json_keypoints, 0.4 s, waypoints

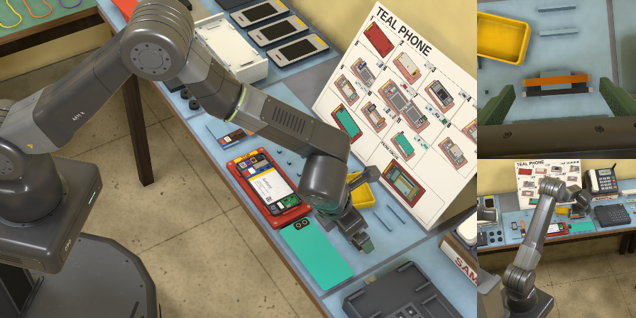R 742 73 36, 30 30 -91, 71 -71 0, 110. Base. Camera 696 -681 1087, -16 63 -76, 97 24 0
{"arm": {"points": [705.9, 37.6, 144.3, 696.2, 119.2, 35.3, 788.0, 27.2, 35.8]}, "base": [0.0, 0.0, 0.000]}

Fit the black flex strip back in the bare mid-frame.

{"arm": {"points": [706.0, 37.1, 129.7, 696.2, 119.0, 21.0, 788.0, 26.9, 21.1]}, "base": [0.1, 0.0, 0.000]}
